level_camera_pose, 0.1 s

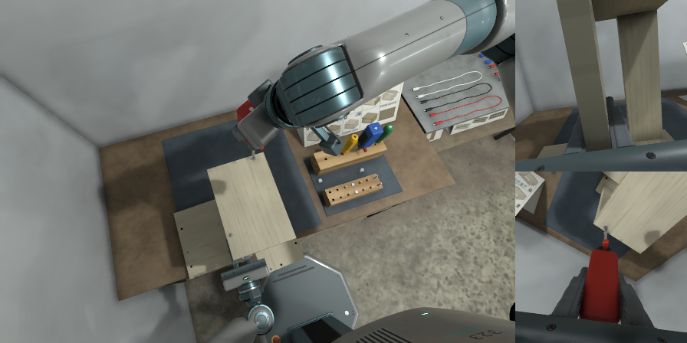R -18 460 269, -33 88 33, -70 0 -71, 42. L -78 780 113, -32 0 95, 95 0 32, 18. Base. Camera 1810, 0 94 35, 100 0 0
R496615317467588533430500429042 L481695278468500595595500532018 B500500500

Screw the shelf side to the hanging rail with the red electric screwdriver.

R495617318467588535427500432032 L481695278467501594594500533000
